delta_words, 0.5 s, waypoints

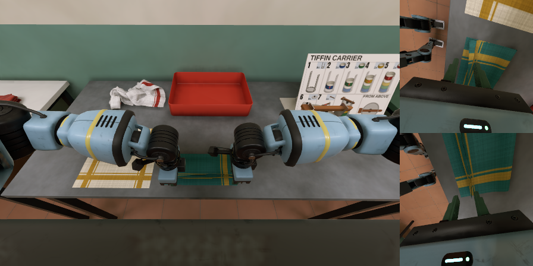R 121 518 215, 0 100 -1, 0 1 100, 34. L -90 518 211, -1 100 1, 1 -1 100, 36. Base. Head 0 52. Camera 562, 0 79 62, 100 0 0

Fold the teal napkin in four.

R down 22 away 12 tipaway 0 L right 1 down 23 away 12 tipaway 0 close 3 B500500500
